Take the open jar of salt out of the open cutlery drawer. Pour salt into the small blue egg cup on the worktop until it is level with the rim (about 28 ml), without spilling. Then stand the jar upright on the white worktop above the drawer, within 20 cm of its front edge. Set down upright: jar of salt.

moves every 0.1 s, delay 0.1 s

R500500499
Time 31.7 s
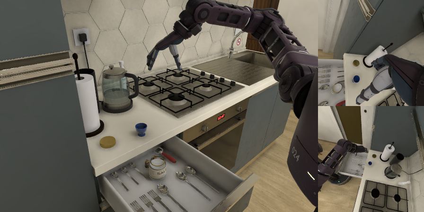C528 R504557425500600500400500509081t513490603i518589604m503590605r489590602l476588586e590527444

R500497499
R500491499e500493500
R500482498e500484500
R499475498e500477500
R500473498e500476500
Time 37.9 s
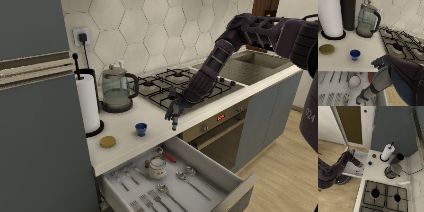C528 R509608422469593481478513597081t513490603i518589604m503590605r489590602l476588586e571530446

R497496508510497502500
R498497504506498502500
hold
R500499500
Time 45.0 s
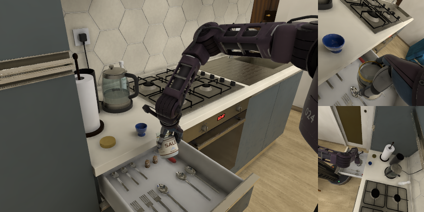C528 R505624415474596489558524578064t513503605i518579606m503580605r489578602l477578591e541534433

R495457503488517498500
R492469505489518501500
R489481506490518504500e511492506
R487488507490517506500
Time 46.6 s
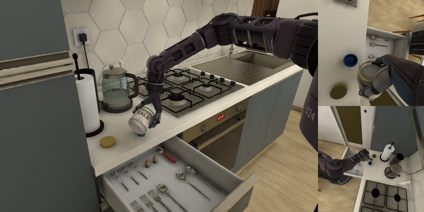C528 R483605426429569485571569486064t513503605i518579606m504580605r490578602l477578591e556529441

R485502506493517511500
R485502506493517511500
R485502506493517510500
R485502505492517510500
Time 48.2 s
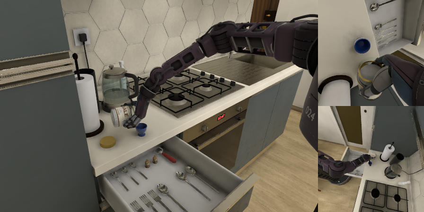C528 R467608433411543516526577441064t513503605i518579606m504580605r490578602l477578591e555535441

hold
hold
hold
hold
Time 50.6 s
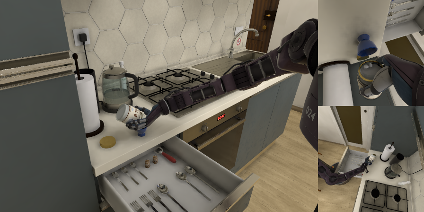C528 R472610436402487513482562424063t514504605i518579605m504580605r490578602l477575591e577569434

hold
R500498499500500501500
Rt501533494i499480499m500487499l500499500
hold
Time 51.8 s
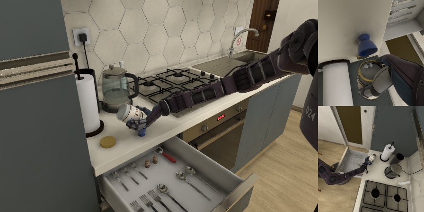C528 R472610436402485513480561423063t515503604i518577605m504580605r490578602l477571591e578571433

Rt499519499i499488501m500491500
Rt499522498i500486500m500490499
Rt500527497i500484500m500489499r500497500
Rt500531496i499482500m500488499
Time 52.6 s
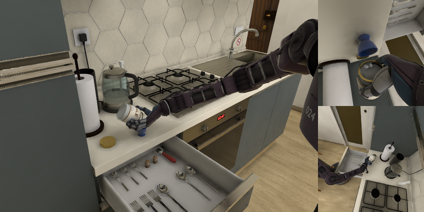C528 R472610436402485513480561423062t515503604i518577605m503579605r490578602l477570592e578571433

Rt500525498
hold
Rt499524498i499486500m500490499
Rt499523498
hold
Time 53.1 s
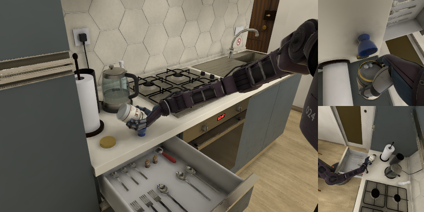C528 R472610436402485513480561423063t515503604i518577605m503579605r490578602l477570592e578571433

Rm500490500
hold
Rt499522499i500487501
hold
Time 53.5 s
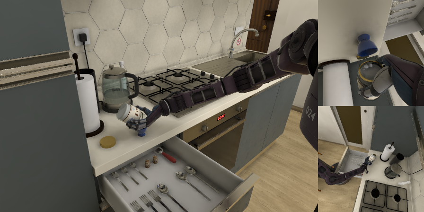C528 R472610436402485513480561423063t515503604i518577605m503579605r490578602l477570592e578571433

hold
Rt500527497i499484500m500489499
Rt500533495i499481499m500487499r500496500
Rt500535494i499480499
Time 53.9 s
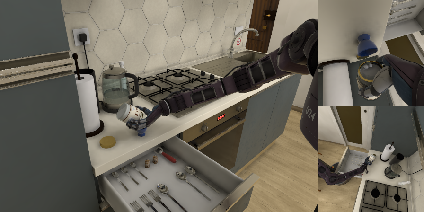C528 R472610436402485513480561423063t515503604i518577605m503579605r490577602l477570592e578571433

Rt500534495
Rt500532496i499482500
Rt500529497i499483500m500488499
R501499499500500501500t500527497i500484500m500489499
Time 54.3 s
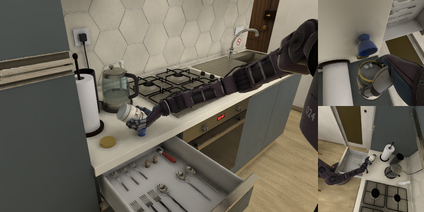C528 R472610436402485513480561423062t515503604i518577605m503579605r490577602l477570592e578571433

R501498499499500502500t499526497i500485500
R502498499499500503500t499525498r500497500
R502498499498500504500
R502499499499500504500t499524498i499486500m500490499
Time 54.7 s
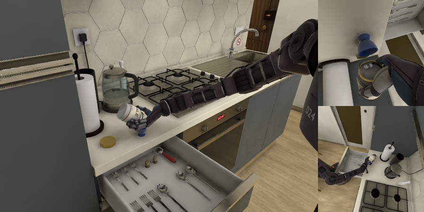C528 R472610436402483513479560423063t515503604i518577605m503579605r490577602l477570592e578572433

R501498499499500503500
hold
R500498499500500501500
hold
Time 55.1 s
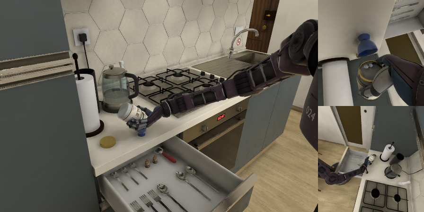C528 R473610436403479513477558422063t515503604i518577605m503579605r489577602l477570591e579573431

hold
R501499499
hold
hold
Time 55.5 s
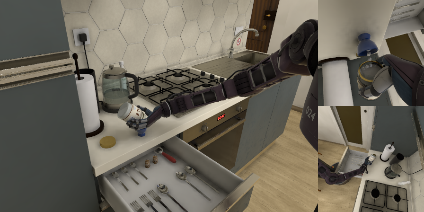C528 R473610436403479513476558422063t515503604i518577605m503579605r489577602l477570592e578574431

hold
hold
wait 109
R501498499499500501500
R501498499499500502500
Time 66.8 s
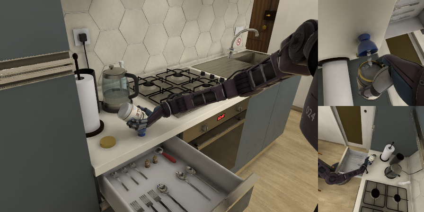C528 R473610436403479513476558422063t515503604i518577605m503579605r489577602l477570592e579574431

R501499499499500503500
R501499499499500503500
R501499498499500503500
hold
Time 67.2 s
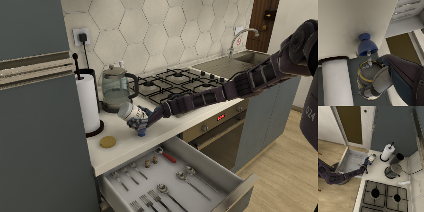C528 R473609436404476514475556421063t515503604i518577605m503579605r489577602l477570592e579575430

R501499499
R501498499500500501500
hold
hold
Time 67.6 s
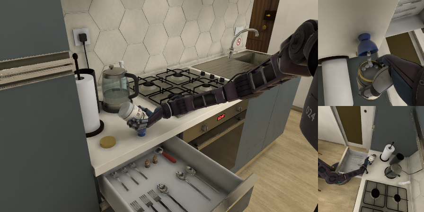C528 R473609436404474514474555421063t515503604i518577605m503579605r489577602l477570592e579576429

hold
R500499499
hold
hold
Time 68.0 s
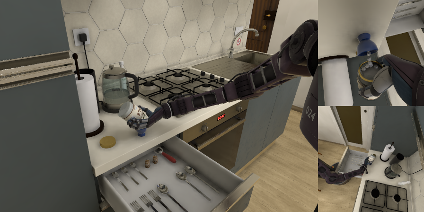C528 R473609436405474514473555421063t515503604i518577605m503579605r489577602l477570592e579576429

hold
hold
hold
hold
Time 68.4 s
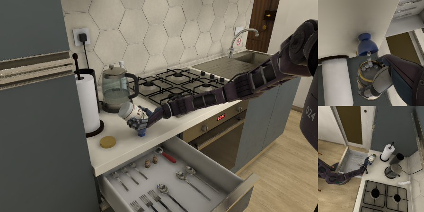C528 R473609436405474514473555421063t515503604i518577605m503579605r489577602l477570592e579576429

hold
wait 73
R501499499500500501500
R501499499499500502500
R502499499499500503500
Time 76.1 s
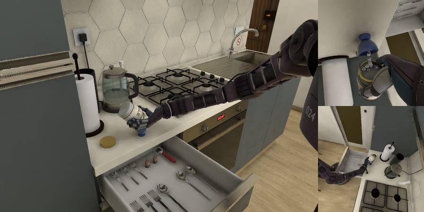C528 R473609436405473514473555421063t515503604i518577605m503579605r489577602l477570592e579576429

R501498499499500503500
R502498499
R501498499499500502500
hold
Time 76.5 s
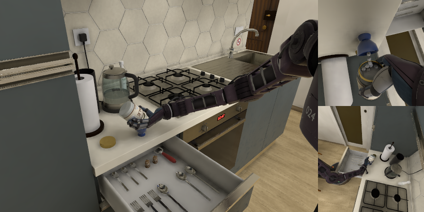C528 R474609436406470514472553420063t515503604i518577605m503579605r489577602l477570591e579577428

hold
hold
hold
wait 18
R501499499500500501500
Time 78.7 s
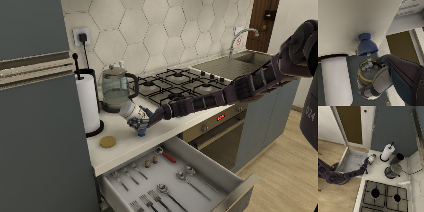C528 R474609436406469514471552420063t515503604i518577605m503579605r489577602l477570591e578578427

R501499499500500502500
R501499499500500503500
R501499499499500503500
R501498499499500503500
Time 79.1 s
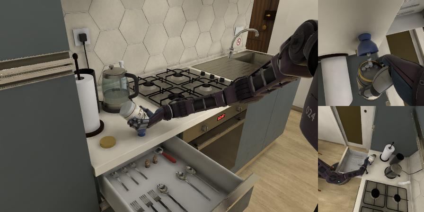C528 R474609436407467514470551420063t515503604i518577605m503579605r489577602l477570592e578579427

hold
R501499499
hold
hold
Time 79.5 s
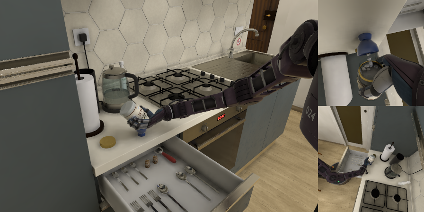C528 R474609436407465515469550419063t515503604i518577605m503579605r489577602l477570592e578580426

hold
hold
hold
hold
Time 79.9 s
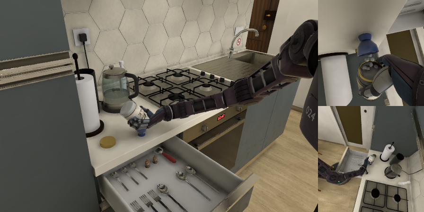C528 R474609436407465515469550419063t515503604i518577605m503579605r489577602l477570591e578580426

hold
hold
hold
hold
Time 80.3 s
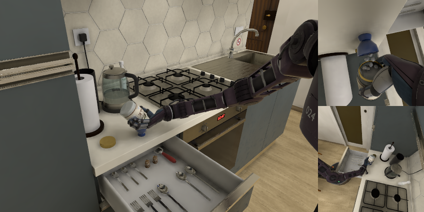C528 R474609436407465515469550419063t515503604i518577605m503579605r489577602l477570592e578580426

R500498500
R500498501
R499499502
R499499501
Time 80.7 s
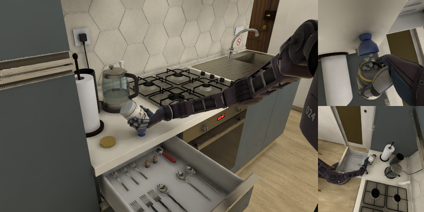C528 R474609437407465515469550419063t515503604i518577605m503579605r489577602l477570592e578580426

R499499500
hold
hold
hold
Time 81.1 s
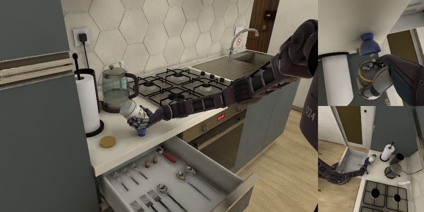C528 R474609438407465515469550419063t515503604i518577605m503579605r489577602l477570592e577579426

hold
hold
hold
R500499499501500499500
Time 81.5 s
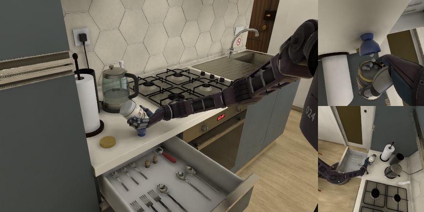C528 R474609438407465515469550419063t515503604i518577605m503579605r489577602l477570592e577579426

R499499498502500496500
R498499497503500492500
R496498496505499488500
R495499496506499485500
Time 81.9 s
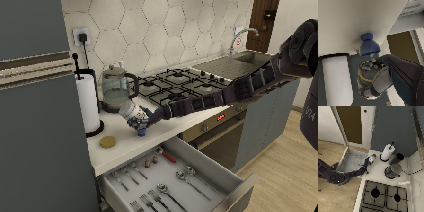C528 R473609437406470514471553420063t515503604i518577605m503579605r489577602l477570591e577578427

R494499495506500484500
R495500494506500483500
R495499494507500482500
R495498496507500483500
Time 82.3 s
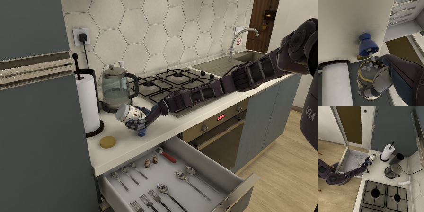C528 R471610435401489512484564425063t515503604i518577605m503579605r489577602l477570591e576568434

R496496497506500485500
R497494497504500489500
R499493498502500492500
R500494498
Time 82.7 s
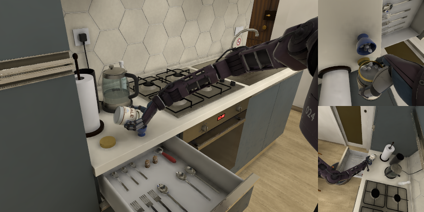C528 R469610435401508512497572430063t515503604i518577605m503579605r489577602l477570591e571555440

R501495499501500498500
hold
hold
hold
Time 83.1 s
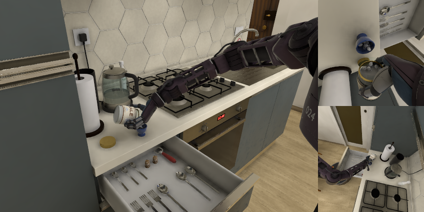C528 R469609434401512512500573431063t515503604i518577605m503579605r489577602l477570591e569552441

hold
hold
hold
R500499498
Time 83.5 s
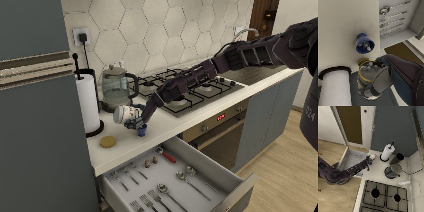C528 R469609434401512512500573431063t515503604i518577605m503579605r489577602l477570591e569552441

hold
hold
R500498499
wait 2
R501499499499500502500
R502500499498500504500
